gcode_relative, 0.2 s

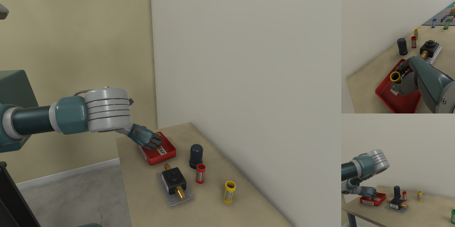R 547 70 62, 61 42 -67, 55 -84 -2, 26, tips 16 23 125, 22 64 127, 4 65 126, -13 58 122, -27 60 109. Base. Camera 455 -589 535, 21 86 -46, 97 -24 -1

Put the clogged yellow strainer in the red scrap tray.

G91 G1 X0.0 Y0.0 Z0.0 A0.0 B0.0 C0.0 S28.1
M100 (thumb) 0.3 -5.5 0.2
M100 (index) 0.3 4.6 -0.1
M100 (middle) 0.0 2.9 -0.5
M100 (little) 0.0 1.5 0.0
